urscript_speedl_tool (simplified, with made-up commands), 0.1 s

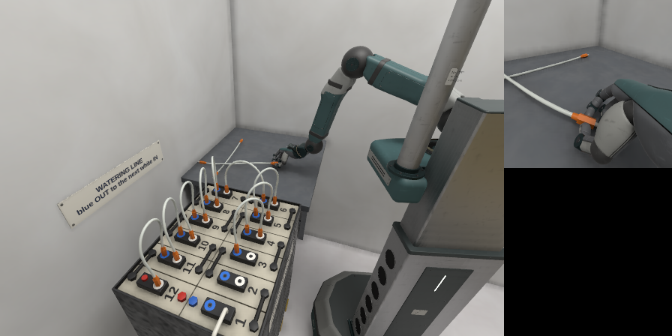R 106 630 1004, -60 79 -12, -20 0 98, 2, tips 18 34 106, 21 57 108, 7 45 64. Base. Camera 1479, 0 54 84, 100 1 0

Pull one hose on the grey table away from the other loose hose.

speedl(in_tool([-0.081, 0.061, -0.089, -0.12, -0.05, 0.13]), a=5)
rq_move(255)
set_thumb([0.000, 0.000, 0.000])
set_index([0.000, 0.000, 0.000])
set_middle([0.000, 0.000, 0.000])
set_base([0.000, 0.000, 0.00])
